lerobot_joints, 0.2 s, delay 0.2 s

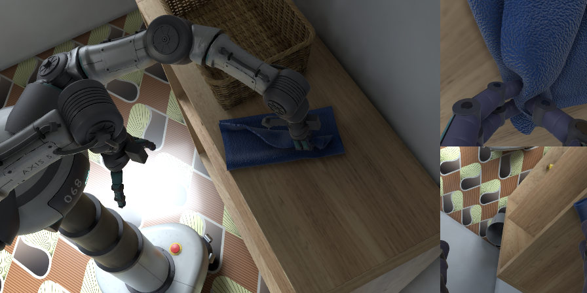R joints 156 -3 53 69 -17 -94 -40, 275 15 1259, 0 0 -100, 0 100 0, 83, tips 0 -50 96, 8 49 97, -8 49 97. L joints 112 27 48 54 -60 -65 -70, 489 239 1048, 24 1 -97, -5 100 -1, 0, tips 0 11 95, 8 1 96, -8 2 96. Torso joints 399. Camera 576 -184 1871, -27 40 -88, 93 33 -14
{"right_j1.pos": 156.2, "right_j2.pos": -3.5, "right_j3.pos": 53.5, "right_j4.pos": 68.9, "right_j5.pos": -17.0, "right_j6.pos": -93.6, "right_j7.pos": -39.5, "right_grip.pos": 100, "right_thumb_x.pos": 0.0, "right_thumb_y.pos": -49.8, "right_thumb_z.pos": 96.1, "right_index_x.pos": 7.6, "right_index_y.pos": 49.0, "right_index_z.pos": 96.9, "right_middle_x.pos": -7.6, "right_middle_y.pos": 49.0, "right_middle_z.pos": 96.9, "left_j1.pos": 111.8, "left_j2.pos": 27.3, "left_j3.pos": 47.6, "left_j4.pos": 54.3, "left_j5.pos": -59.5, "left_j6.pos": -64.7, "left_j7.pos": -69.6, "left_grip.pos": 0, "left_thumb_x.pos": 0.0, "left_thumb_y.pos": 10.9, "left_thumb_z.pos": 95.2, "left_index_x.pos": 7.6, "left_index_y.pos": 1.1, "left_index_z.pos": 95.7, "left_middle_x.pos": -7.6, "left_middle_y.pos": 1.9, "left_middle_z.pos": 96.1, "t1.pos": 399.4}

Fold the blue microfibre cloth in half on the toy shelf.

{"right_j1.pos": 156.2, "right_j2.pos": -3.5, "right_j3.pos": 53.5, "right_j4.pos": 68.9, "right_j5.pos": -17.0, "right_j6.pos": -93.6, "right_j7.pos": -39.5, "right_grip.pos": 100, "right_thumb_x.pos": 0.0, "right_thumb_y.pos": -49.8, "right_thumb_z.pos": 96.1, "right_index_x.pos": 7.6, "right_index_y.pos": 49.0, "right_index_z.pos": 96.9, "right_middle_x.pos": -7.6, "right_middle_y.pos": 49.0, "right_middle_z.pos": 96.9, "left_j1.pos": 115.8, "left_j2.pos": 31.2, "left_j3.pos": 43.7, "left_j4.pos": 57.0, "left_j5.pos": -60.1, "left_j6.pos": -63.2, "left_j7.pos": -58.9, "left_grip.pos": 0, "left_thumb_x.pos": 0.0, "left_thumb_y.pos": -17.8, "left_thumb_z.pos": 74.3, "left_index_x.pos": 7.6, "left_index_y.pos": 21.8, "left_index_z.pos": 80.1, "left_middle_x.pos": -7.6, "left_middle_y.pos": 23.6, "left_middle_z.pos": 79.0, "t1.pos": 399.4}
